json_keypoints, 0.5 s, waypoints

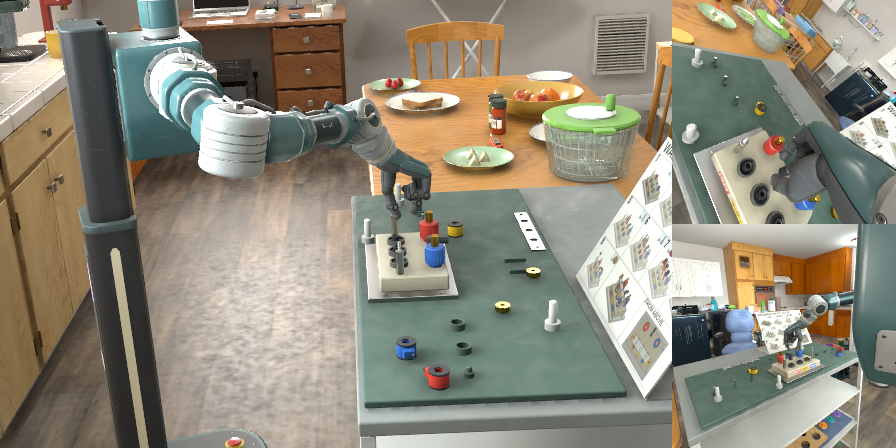R 422 -290 929, 2 1 -100, 98 17 2, 12, tips 15 28 124, 15 65 125, 6 44 73, -10 40 66, -22 40 58. Base. Camera -216 -1800 1548, 29 88 -36, 94 -33 -5
{"arm": {"points": [419.1, -290.6, 1049.3, 406.1, -292.3, 929.0, 437.4, -286.9, 929.7], "thumb": [15.2, 27.8, 124.2], "index": [15.2, 65.4, 125.4], "middle": [6.5, 43.8, 72.7], "ring": [-9.8, 40.3, 65.5], "little": [-21.7, 39.5, 58.4]}, "base": [0.0, 0.0, 0.000]}

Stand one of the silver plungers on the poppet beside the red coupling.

{"arm": {"points": [513.7, -150.2, 1033.3, 498.7, -152.5, 913.2, 529.8, -147.1, 913.3], "thumb": [15.1, 27.2, 124.2], "index": [15.1, 65.0, 125.3], "middle": [6.4, 43.8, 74.1], "ring": [-9.8, 40.3, 65.7], "little": [-20.8, 39.5, 59.7]}}
